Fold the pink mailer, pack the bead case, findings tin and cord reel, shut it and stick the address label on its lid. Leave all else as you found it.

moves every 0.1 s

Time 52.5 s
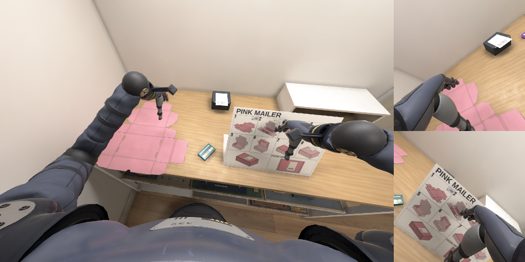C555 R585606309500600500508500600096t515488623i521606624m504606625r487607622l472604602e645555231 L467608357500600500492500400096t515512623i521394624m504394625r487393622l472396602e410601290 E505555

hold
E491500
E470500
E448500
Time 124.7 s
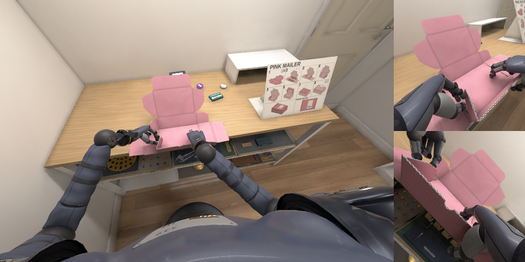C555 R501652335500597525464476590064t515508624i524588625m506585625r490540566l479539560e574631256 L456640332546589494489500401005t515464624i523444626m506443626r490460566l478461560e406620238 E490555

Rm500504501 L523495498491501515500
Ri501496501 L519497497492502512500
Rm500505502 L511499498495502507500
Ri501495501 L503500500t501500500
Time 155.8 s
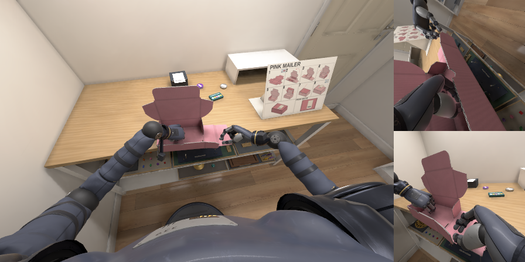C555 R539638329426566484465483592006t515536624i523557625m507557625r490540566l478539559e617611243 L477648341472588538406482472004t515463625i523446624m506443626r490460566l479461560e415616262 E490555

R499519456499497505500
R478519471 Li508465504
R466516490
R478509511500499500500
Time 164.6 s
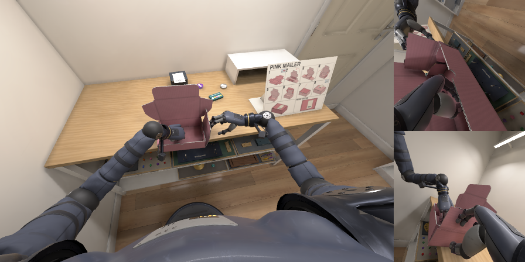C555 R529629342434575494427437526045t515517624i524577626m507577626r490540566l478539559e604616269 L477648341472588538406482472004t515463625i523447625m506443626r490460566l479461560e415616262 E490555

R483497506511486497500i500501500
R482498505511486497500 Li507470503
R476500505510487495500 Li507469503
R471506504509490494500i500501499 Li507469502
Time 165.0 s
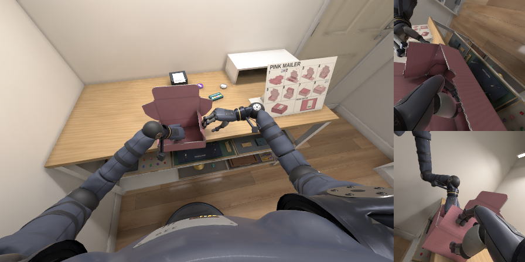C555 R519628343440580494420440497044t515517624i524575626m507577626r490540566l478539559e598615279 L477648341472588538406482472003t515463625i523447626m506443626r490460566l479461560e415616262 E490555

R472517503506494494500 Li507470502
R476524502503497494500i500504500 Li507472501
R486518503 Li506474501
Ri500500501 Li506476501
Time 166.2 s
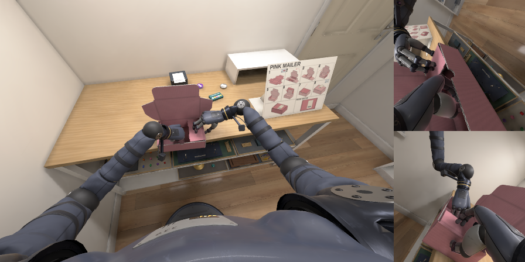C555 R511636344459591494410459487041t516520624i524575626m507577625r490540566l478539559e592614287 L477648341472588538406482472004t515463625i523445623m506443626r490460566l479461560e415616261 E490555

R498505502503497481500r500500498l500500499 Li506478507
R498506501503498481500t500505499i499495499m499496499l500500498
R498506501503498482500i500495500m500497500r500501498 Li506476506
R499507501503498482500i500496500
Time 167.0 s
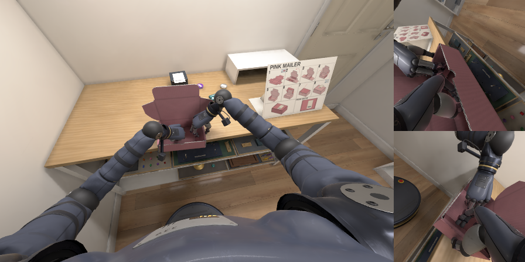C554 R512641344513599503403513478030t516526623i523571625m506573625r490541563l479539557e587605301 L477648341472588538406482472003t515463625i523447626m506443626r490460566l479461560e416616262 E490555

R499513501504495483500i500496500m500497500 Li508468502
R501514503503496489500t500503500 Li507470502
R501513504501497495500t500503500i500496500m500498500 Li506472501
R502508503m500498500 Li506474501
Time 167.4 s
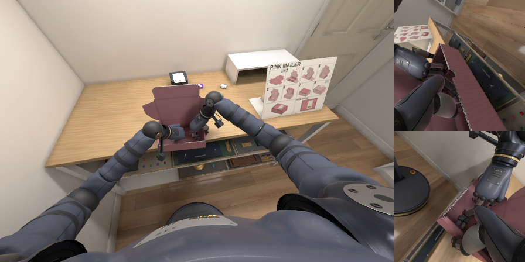C554 R512645345526596508408527473027t516528624i523570625m506569625r490541563l479540557e583604304 L477648341472588538406482472004t515463625i523445626m506443626r490460566l479461560e416616262 E490555

R504506503 Li505477500
Ri500495499 Li505482502
hold
Li504485504
hold
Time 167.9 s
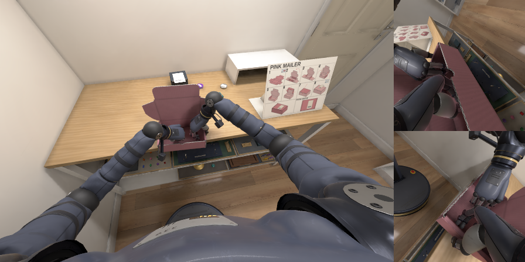C555 R512645345526596508407527473027t516528624i524570625m506569625r490541563l479540557e583604304 L477649341472588538406482472005t515463625i523444622m506443626r490460566l479461560e416616261 E490555

R505504502499500502500 Li504485505
R505504503498500505500
R505503503498500506500 Li504485506
R505503502498500506500
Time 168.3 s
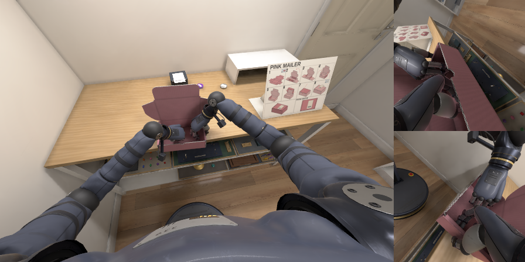C555 R513646345520598506406521473026t516529624i524571625m506570625r490541563l479540557e585605302 L477649341472588538406482472004t515463625i523445622m506443626r490460566l479461560e416617261 E490555

R504503502
Ri499494499 Li505481507
Ri499495499 Li505480507
R503502502
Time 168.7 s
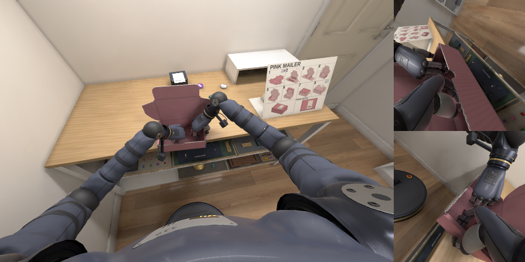C555 R513646345517598505405517472026t516529624i524571625m506570625r490541563l479540557e585605302 L477648341473588538406483472003t515463625i523447624m506443626r490460566l479461560e416616261 E490555

Li506478504
Li506476503
R503502502500500501500 Li507473503
R503502503499500503500 Li507471503
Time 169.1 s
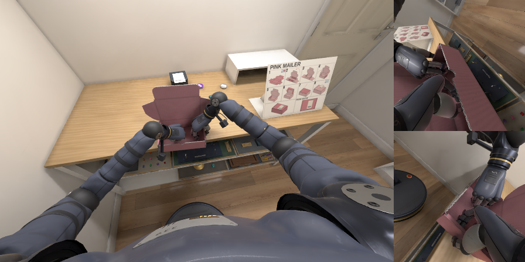C555 R513646345517598505405517472026t516529624i523571625m506570625r490541563l479540557e586605302 L477648341472588538406483472003t515464625i523448626m506443626r490460566l479461560e416616262 E490555

R504501503498501505500 Li507470502
R504500503498501507500 Li507471501
R504500503498500507500t500504499i500494499m500497499 Li506473501
Rt500506498i500494499 Li506476501
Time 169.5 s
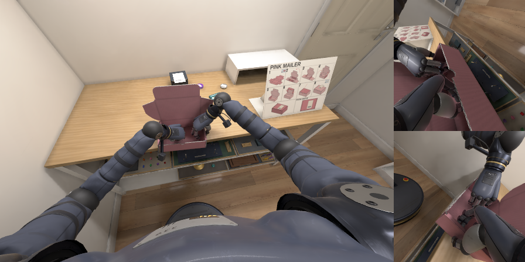C555 R513645345508600503404509472024t516529624i523569625m506568625r490542563l479540557e588606300 L477648341473588538406483472005t515464625i524443625m506443626r490460566l479461560e416616262 E490555

Rt500508498m500497499r500499499 Li505482501
Rt500510498i500495500m500498500l500500499
Rt501511497i500494499m500497499r500499498 Li504485503
Rt501512497 Li504488504
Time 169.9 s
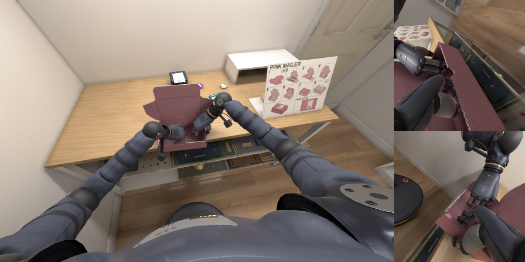C555 R513645344508600503404508472022t516529624i524567625m506565624r490542563l479540556e588606300 L477648341473588538406483472006t515463625i524441622m506443626r490460566l479461560e416616261 E490555

Rt501514496i499492498m500496499 Li503488505
Rt501515496l500500499 Li503489506
Rt501516495i499491498m500495499
R501501502500501500500t500512497i499494499m500497499r500500499
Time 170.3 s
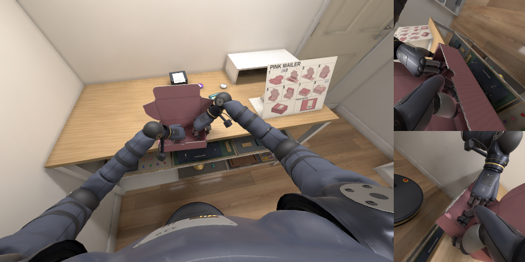C555 R513645345508600503404508472021t516530624i524567625m506565624r490542563l479540555e587606300 L478648341473588538405483472005t515464625i523444624m506443626r490460566l479461560e416617261 E490555

R500502502501501495500t500503499i500498499m500499499 Li504485505
R500503502502501490500t500499500i500501500m500501500r500500501l500500501
R499504501503501488500t500498500i500501500m500501500r500500501 Li505484505
R499504501503500488500 Li505483505
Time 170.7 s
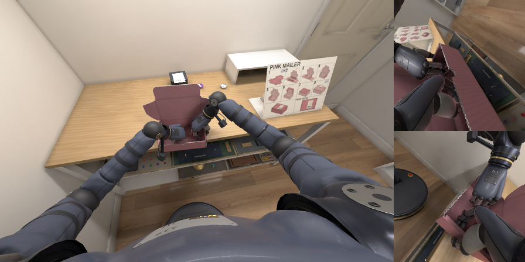C555 R513646345522597507406523474026t516527624i524570625m507568624r490542563l478540556e585605302 L478648341473588538405483472005t515464625i523445625m506443626r490460566l479461560e416617262 E490555

R500504501502500492500 Li505483504
hold
R502503502 Li505482503
Li505481503
Rt500507499i499496499r500498503l500499503
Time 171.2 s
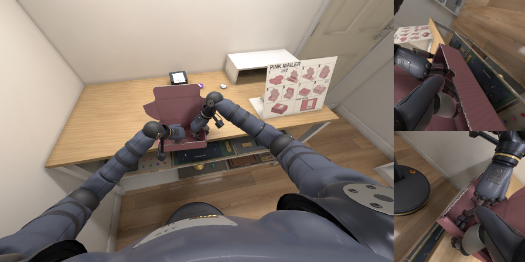C555 R513646345526596508407527474027t516527624i524570625m507568624r490542563l478540556e583604304 L478648341473588538405483472005t515464625i523445626m506443626r490460566l479461560e416617262 E490555

R503504502r500498501l501499502
R505504502t500506499r500499500 Li505481503
Ri500495499m500497500l500500499
Rt500505499r500501498
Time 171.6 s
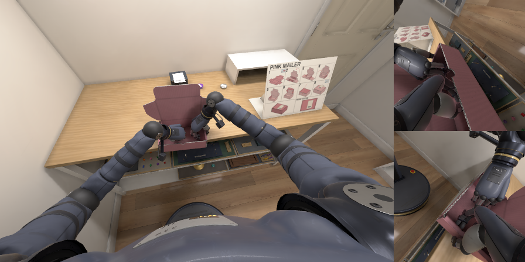C555 R514646345526596508407527474026t516529624i524571625m507569624r490541564l478539557e584604303 L478648341473588538405483472005t515464625i524443625m506443626r490460566l479461560e416617262 E490555

Rl500501499 Li505481504
hold
R504504502499500502500
R504504503498500505500l500500499
R505503503497500506500
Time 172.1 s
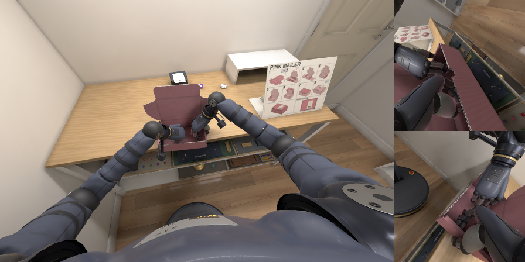C555 R514646345523597508407524474026t516529624i524571625m507569625r490541563l479540557e585604303 L478648341473588538405483472005t515464625i524443625m506443626r490460566l479461560e416617262 E490555

R504503503498500506500i499494499m499496499
R503503502t500505499i499493499m499495499
R503502502i499492498m499494498r500500499
Rt500506498m500494498
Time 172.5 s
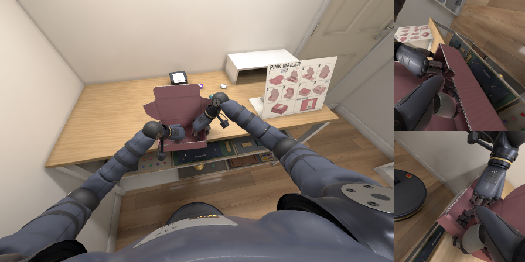C555 R514646345516598506405517473024t516530624i523571625m506569625r490541562l478540556e586605301 L478648341473588538405483472005t515464625i524444625m506443626r490460566l479461560e416617262 E490555

Rt500507498i499491498m500493498
Rt501508498
Rt501509497i499490498 Li505480504
R502502503499500499500t501510497m500492497r500500499l501500499
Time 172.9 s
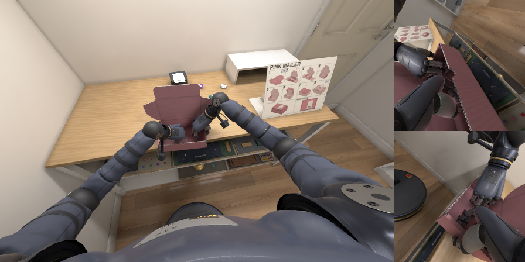C555 R514646345517598506405518473023t516531623i523570625m506569625r490541562l478540556e586605301 L478648341473588538405483472005t515464625i524444625m506443626r490460566l479461560e416617262 E490555

R502503502500500496500t501511497i499489498m500491497
R501503502501500493500t501512497
R501504502502500492500t501514496m500491497r499500499l500501499
R502504502502500494500t501515495i499489497m500490497
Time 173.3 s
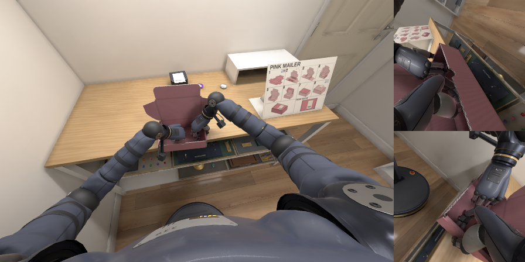C554 R514646345525597508407526474023t516530624i523569625m506568624r490541561l479540555e584604303 L478648341473588538405483472005t515464625i524443626m506443626r490460566l479461560e416617262 E490555

R504501502502500503500t501517494
R506498502502499512500t501518493i499489497r500501499
R506495502502499517500t502520493i499488497m499489496
R505493502502499516500 Li506479503
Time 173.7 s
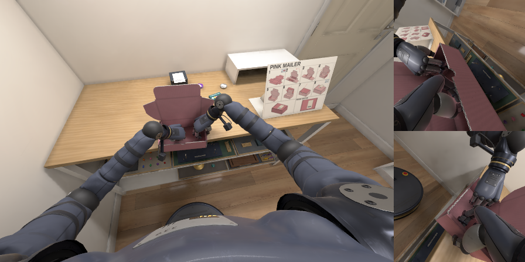C555 R514645344511599510405513473017t516532623i523566624m506563623r490543560l478541554e589606299 L478648340473588538405483472005t515464625i524444626m506443626r490460566l479461560e416616261 E490555

R504494503502500510500t501522492i499488497m500491497l500500499
Rt500523491i499488497r500499499
Rt500523491i499487497m500491497r500499499
Rt500524490i499485496m499489496r500499499
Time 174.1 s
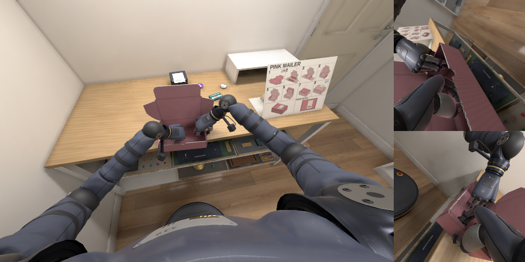C555 R515644344503599512404506473015t517534623i523565625m506563624r490542559l478541553e592606296 L478648341473588538405483472006t515464625i524443625m506443626r490460566l479461560e416616261 E490555

Rt500526489i498484495m499488495r500500499
Rt500527489i498483495m500487495r500500499l501501499
Rt501528487i498483494m500487494 Li505480504
Rt501530486i498483494m500487494r500500499
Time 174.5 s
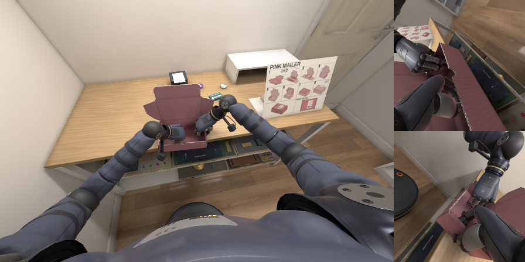C555 R515644345503599512404506473011t517535623i524562625m506559623r490543558l479541552e592606296 L478648341473588538405483472006t515464625i524443625m506443626r490460566l479461560e416616261 E490555

Rt501531485i497483494m499487494
R499499502499500500500
R498501502498500495500t501533484i498484494m499488494l500500499
R496504502498501489500t502534483r500499499
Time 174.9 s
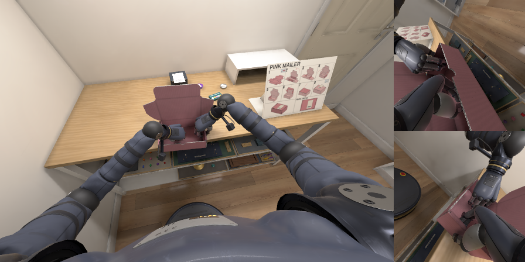C555 R515644345506599511404509473006t516536623i523559624m506556622r490543557l479542552e591606298 L477648341473588538405483472005t515464625i524443625m506443626r490460566l479461560e415617262 E490555

R495507503497501485500t502535482i498484494m499488495
R494509502497501485500t503535481
R497506502499501496500t502536481
R500502502500500508500r500501499
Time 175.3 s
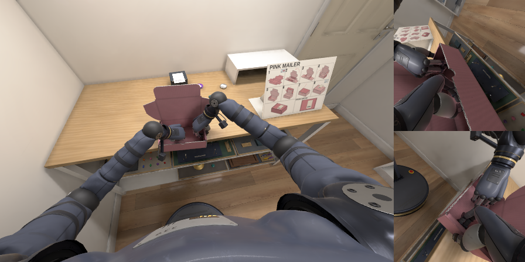C554 R515645345520597509406522474004t516537624i523557624m505554622r490543556l478542551e586604303 L477648341473588539405483472005t515464625i524443626m506443626r490460566l479461560e416617262 E490555

R502499502501499515500t503537480
R501497502502499516500
R500497502502499511500
hold
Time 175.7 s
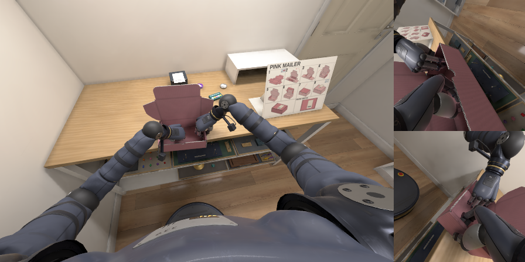C555 R515644345503599512404506473003t516538623i523558625m505555623r490544556l478542551e592606297 L477648341473588538405483472005t515464625i524444625m506443626r490460566l479461560e415616261 E490555

Rt502535481i498484493m500488493
hold
hold
R496500502498501495500
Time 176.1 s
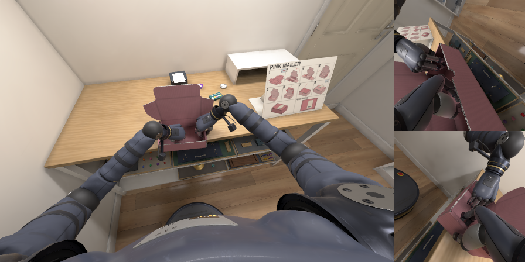C555 R515644345504599512404507473003t516538623i524558625m504555623r490544555l478542551e592606296 L477648341473588538405483472005t515464625i524444625m506443626r490460566l479461560e415616261 E490555

R495503502497502489500
R495505502496502487500
R495506502496502487500
R496506502498501491500
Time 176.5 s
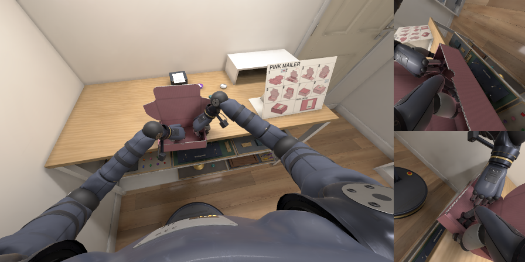C554 R515645345522597507406523475004t516537624i524557624m504554622r490543556l478542551e586604302 L477648341473588538406483472005t515464625i524443626m506443626r490460566l479461560e415617262 E490555

Rt501536480m502490495
R499505502499500499500
hold
Rt499528487i497489496m499492497
Rt499510497i499496499m499497499
Rt500499500i500501500m499500500 Li506479503
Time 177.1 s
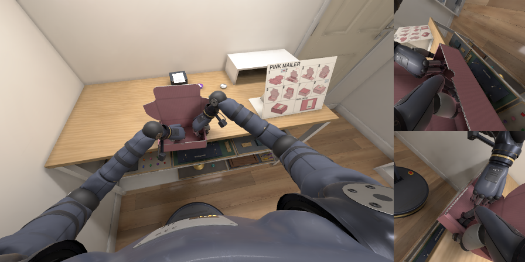C554 R515645345523597507406524475005t516537624i524557624m506555622r490543556l478542551e585604303 L477648341473588538406483472005t515464625i524443626m506443626r490460566l479461560e415617262 E490555

Rt500498500i501502500m500502500
Rt500498500i501503500m500504500
hold
R499501501499500501500t500500499m500501500
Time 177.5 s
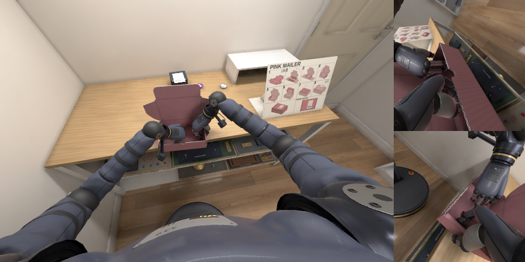C555 R515646345523597507406524475011t517533624i525560624m506558622r490543556l478542551e585604303 L477648341473588538405483472006t515464625i524443625m506443626r490460566l479461560e415616261 E490555

R499496501498502506500m500498500
R499491502497503511500i499499500
R501491502497503514500
R502495502497503515500 Li505480504
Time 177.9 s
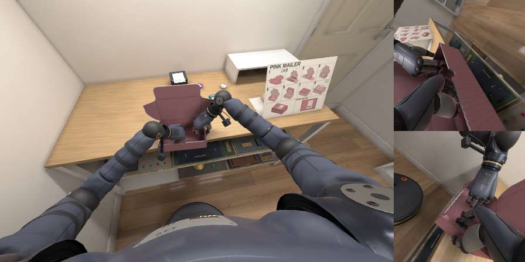C555 R514642345510599503403510478012t517531624i524560624m506556622r490543556l478542551e588605300 L477648341473588538405483472006t515464625i524443625m506443626r490460566l479461560e415616261 E490555

R502498502496503514500t500503499i500499500
R502499502497502513500
R501500503498501508500t500503499
R500501502499501503500
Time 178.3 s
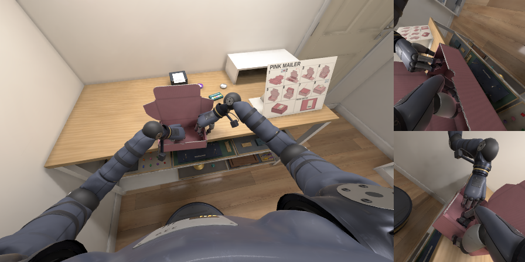C555 R514642345493600499402493481011t517532624i524559624m506556622r490543556l478542551e592607296 L477648341473588538405483472005t515464625i524443625m506443626r490460566l479461560e415616261 E490555

Rt500503499
Rt500504499
Rt499499501i500498501m501502503r500497511l501497509
R500503502t498498501m501501503
